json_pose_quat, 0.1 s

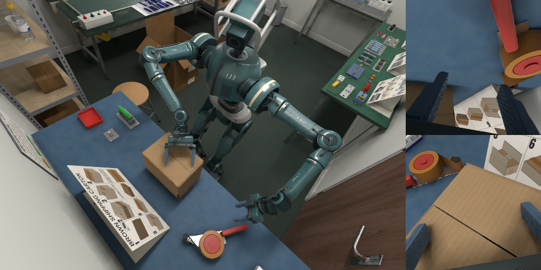R 485 165 203, 50 60 -62, 77 -64 0, 110. L 412 493 125, 49 -38 -78, 82 51 27, 60. Base. Camera 740 477 1019, -44 -36 -82, -75 65 11
{"right": {"position": [0.485, 0.165, 0.203], "rotation": [0.184, -0.815, -0.384, -0.393], "gripper": 0.110}, "left": {"position": [0.412, 0.493, 0.125], "rotation": [0.329, 0.496, 0.803, -0.035], "gripper": 0.060}, "base": [0.000, 0.000, 0.000]}

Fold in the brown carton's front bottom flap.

{"right": {"position": [0.485, 0.164, 0.191], "rotation": [0.177, -0.821, -0.384, -0.383]}, "left": {"position": [0.410, 0.506, 0.118], "rotation": [0.346, 0.381, 0.856, -0.049]}}
